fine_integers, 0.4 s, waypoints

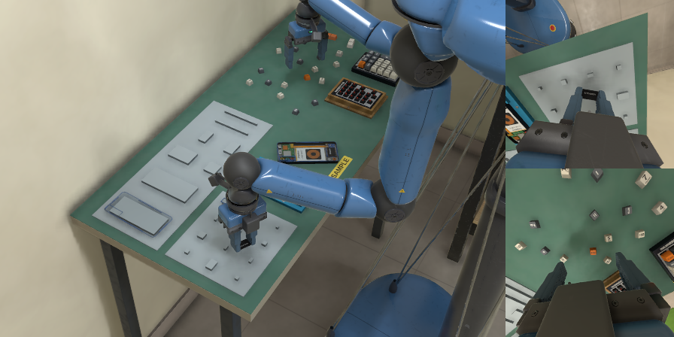R 590 -235 967, 0 0 -100, -50 -87 0, 94. L 337 395 943, 0 0 -100, 38 93 0, 29. Base. Camera -253 1144 2128, 42 -57 -71, -80 -60 0
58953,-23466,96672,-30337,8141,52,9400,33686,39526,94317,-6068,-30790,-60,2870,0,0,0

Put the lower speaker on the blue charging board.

58950,-23488,96675,-30333,8140,52,9400,33533,33416,94460,-16163,-26879,54,2437,-14,-5,0
